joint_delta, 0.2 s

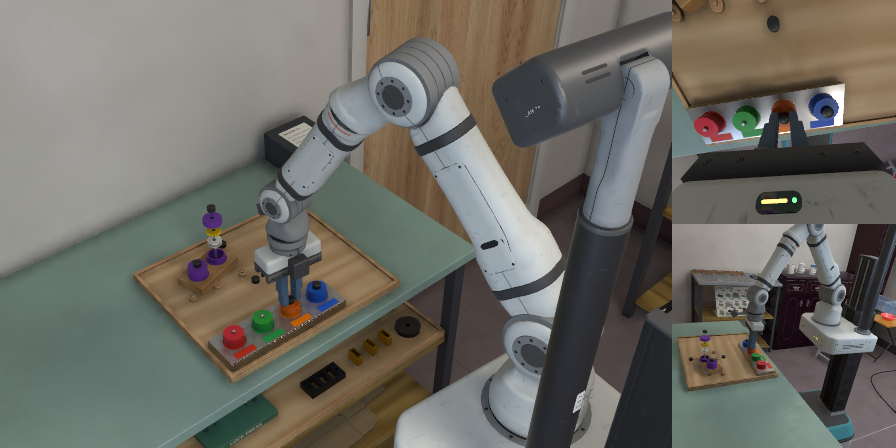R joints -19 34 114 0 32 19, 517 154 65, 0 0 -100, 0 -100 0, 15. Torso joints 501. Base. Camera -476 750 1161, 64 -45 -63, -57 -82 0

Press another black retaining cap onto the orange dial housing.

R500516498501488499485
